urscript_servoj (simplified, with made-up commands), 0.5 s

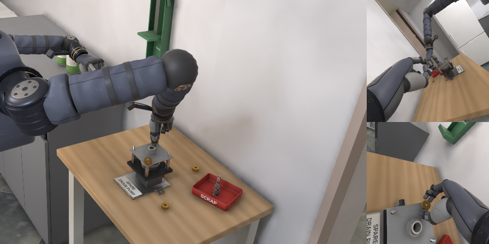R joints 112 28 -143 103 75 -11 37, 539 -97 132, -1 0 -100, 65 76 0, 28, tips 15 25 124, 24 68 125, 6 68 125, -10 40 66, -22 39 59. L joints 40 57 -45 83 142 -72 -88, 501 222 200, 3 -64 -77, -3 77 -64, 0, tips 32 -78 95, 29 -109 121, 6 -40 64, -10 -38 59, -22 -37 55. Torso joints 792. Camera -303 -1082 958, 61 62 -50, 76 -64 12
right: servoj([1.9550, 0.4940, -2.5003, 1.7929, 1.3113, -0.1910, 0.6399])
right: rq_move(182)
right: set_thumb([0.015, 0.025, 0.124])
right: set_index([0.024, 0.068, 0.125])
right: set_middle([0.006, 0.068, 0.125])
right: set_ring([-0.010, 0.040, 0.066])
right: set_little([-0.022, 0.039, 0.059])
left: servoj([0.7066, 0.9953, -0.7845, 1.4422, 2.4844, -1.2501, -1.5423])
left: rq_move(255)
left: set_thumb([0.032, -0.078, 0.095])
left: set_index([0.029, -0.109, 0.121])
left: set_middle([0.006, -0.040, 0.064])
left: set_ring([-0.010, -0.038, 0.059])
left: set_little([-0.022, -0.037, 0.055])
set_torso([0.792])

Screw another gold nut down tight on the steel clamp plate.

right: servoj([1.8536, 0.5767, -2.3484, 1.7148, 1.9426, -0.2943, -0.2553])
right: set_ring([-0.010, 0.041, 0.065])
left: servoj([0.7070, 0.9964, -0.7836, 1.4416, 2.4856, -1.2516, -1.5426])
left: set_thumb([0.033, -0.079, 0.094])
left: set_index([0.029, -0.110, 0.122])
left: set_little([-0.021, -0.037, 0.055])
